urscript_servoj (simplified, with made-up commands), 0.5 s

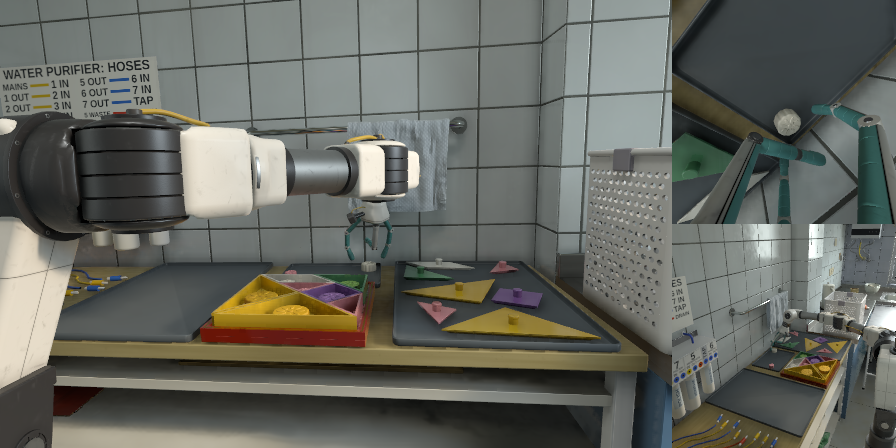R joints 92 43 -89 39 -83 68 159, 808 -410 35, 36 10 -93, 89 25 37, 93, tips 0 53 155, 46 27 199, -44 26 200. Torso joints 308. Base. Camera -361 -464 324, 98 13 -15, 12 -99 -4
servoj([1.6081, 0.7573, -1.5579, 0.6881, -1.4469, 1.1846, 2.7724])
rq_move(119)
set_thumb([0.000, 0.053, 0.155])
set_index([0.046, 0.027, 0.199])
set_middle([-0.044, 0.026, 0.200])
set_torso([0.308])
set_base([0.000, 0.000, 0.0000])

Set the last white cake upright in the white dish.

servoj([1.5847, 0.7570, -1.5554, 0.6880, -1.4439, 1.1635, 2.7647])
rq_move(120)
set_base([0.000, 0.000, 0.0001])
